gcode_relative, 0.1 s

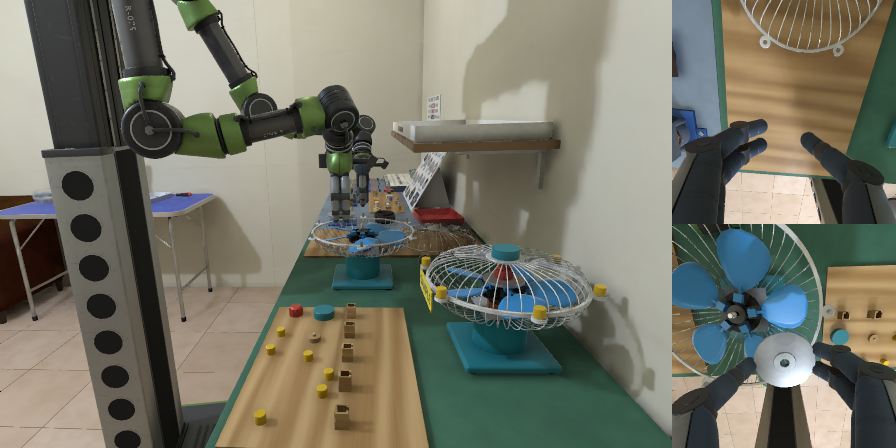R 439 -119 198, 0 -1 -100, -12 -99 1, 59, tips 0 -38 145, 12 38 147, -12 37 147. L 557 266 143, 0 0 -100, -18 -98 0, 36, tips 0 27 146, 12 -26 146, -12 -26 147. Base. Camera 335 -1019 407, 10 96 -25, 99 -11 -3

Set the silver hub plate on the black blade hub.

T1 G91 G1 X4.5 Y11.7 Z-7.4 A0.0 B0.0 C2.2 S44.5
T2 G91 G1 X0.0 Y0.0 Z0.0 A0.0 B0.0 C0.0 S35.4
